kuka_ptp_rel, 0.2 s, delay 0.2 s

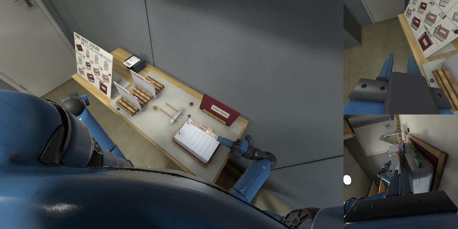R joints 31 -8 101 -95 110 2, 385 -156 89, 20 97 -10, -3 -9 -100, 4. L joints 55 0 135 0 -80 -15, 350 601 204, 47 67 -58, 70 -68 -21, 36. Torso joints 652. Base. Head 17 60. Camera 95 19 741, 48 14 -86, 29 -96 0

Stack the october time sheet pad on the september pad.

R: GRIP(17.1)
